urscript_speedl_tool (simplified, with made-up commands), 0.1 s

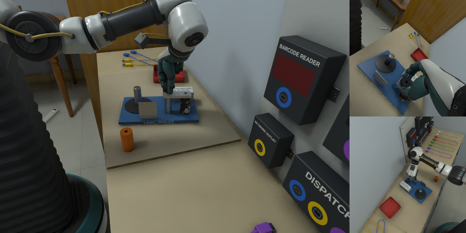R -19 324 605, 0 100 0, -33 0 94, 28, tips 15 24 124, 24 66 126, 6 67 125, -10 43 56, -22 42 51. Base. Camera 443, 0 59 81, 100 -1 0

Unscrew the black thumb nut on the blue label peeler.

speedl(in_tool([0.006, -0.002, -0.001, 0.00, 0.01, 1.56]), a=5)
rq_move(165)
set_thumb([0.000, 0.000, 0.000])
set_index([0.000, 0.000, 0.000])
set_middle([0.000, 0.000, 0.000])
set_ring([0.000, 0.000, 0.000])
set_little([0.000, 0.000, 0.000])
set_base([0.000, 0.000, 0.00])
